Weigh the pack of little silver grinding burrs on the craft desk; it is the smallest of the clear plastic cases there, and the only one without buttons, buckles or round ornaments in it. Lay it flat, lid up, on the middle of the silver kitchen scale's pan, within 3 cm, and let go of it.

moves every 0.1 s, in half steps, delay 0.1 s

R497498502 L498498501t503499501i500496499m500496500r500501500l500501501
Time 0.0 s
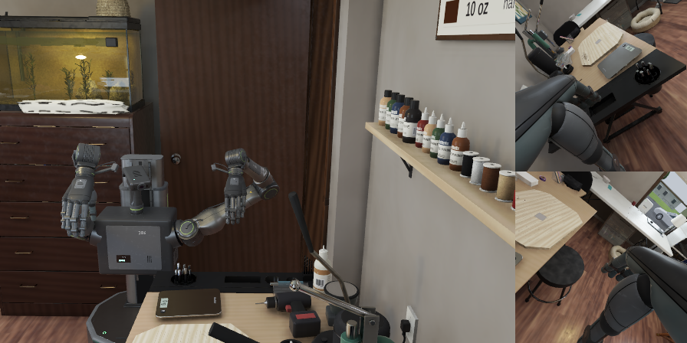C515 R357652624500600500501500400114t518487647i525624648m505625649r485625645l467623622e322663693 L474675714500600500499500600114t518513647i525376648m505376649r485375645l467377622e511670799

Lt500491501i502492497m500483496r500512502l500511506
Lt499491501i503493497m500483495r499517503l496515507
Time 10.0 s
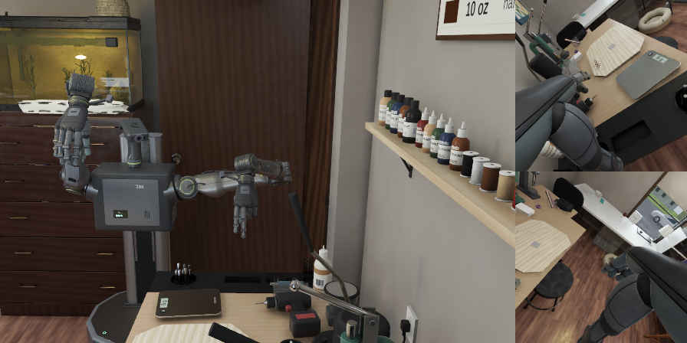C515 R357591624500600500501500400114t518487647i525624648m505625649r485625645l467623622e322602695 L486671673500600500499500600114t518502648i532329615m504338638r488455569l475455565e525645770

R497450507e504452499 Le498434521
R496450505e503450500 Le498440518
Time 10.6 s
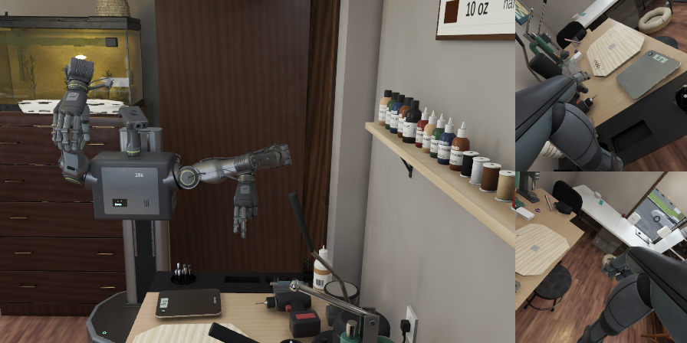C515 R357578624500600500501500400114t518487647i525624648m505625649r485625645l467623622e322589694 L486671672500600500499500600114t518502648i532329615m504338638r488455569l475455565e524626775

R498446504e504444505 Le509486496
Re505460506 Le506498495
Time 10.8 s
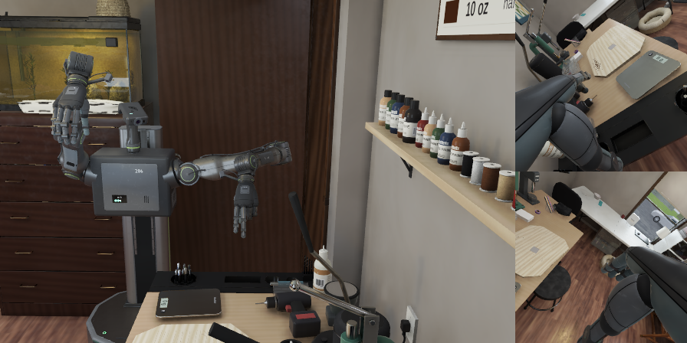C515 R357573624500600500501500400114t518487647i525624648m505625649r485625645l467623622e322585694 L486671672500600500499500600114t518502648i532329615m504338638r488455569l475455565e525623775

R496466505e503466500 Le511502495
R497458502e502458496 Le510504493
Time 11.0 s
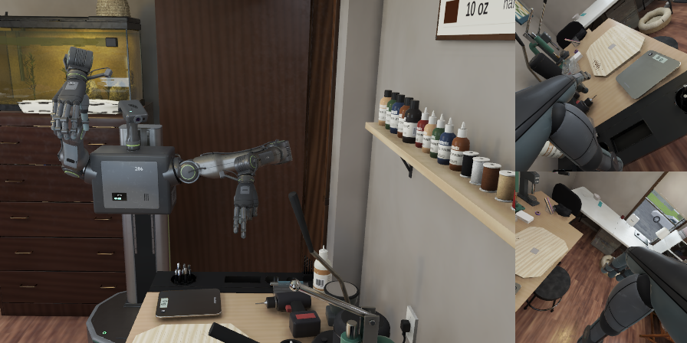C515 R357570624500600500501500400114t518487647i525624648m505625649r485625645l467623622e322580695 L486671673500600500499500600114t518502648i532329615m504338638r488455569l475455565e525622775

R495450504e503450500 Le511508492
R496448505e504448502 Le510512493
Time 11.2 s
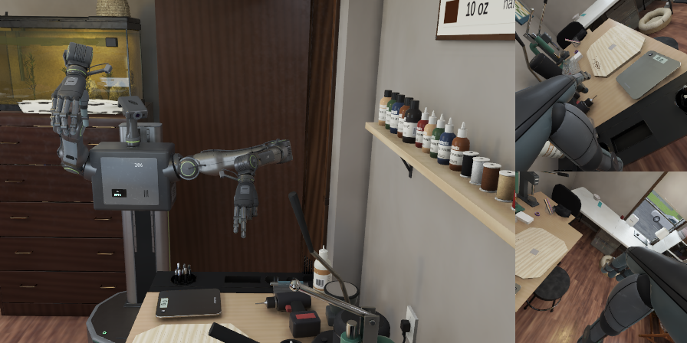C515 R357566624500600500501500400114t518487647i525624648m505625649r485625645l467623622e322577695 L486671672500600500499500600114t518502648i532329615m504338638r488455569l475455565e526620775

R496446505e504446505 Le510516493
R498448504e504446505 Le509520491
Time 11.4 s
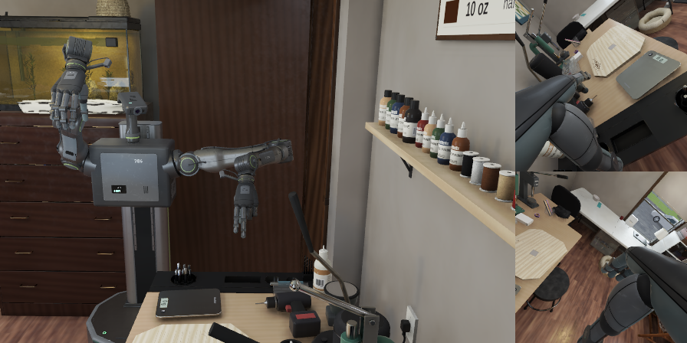C515 R357561624500600500501500400114t518487647i525624648m505625649r485625645l467623622e322572694 L486671672500600500499500600114t518502648i532329615m504338638r488455569l475455565e527620775

R498450504e504448502 Le507522493
R496450505e504448502 Le505522494
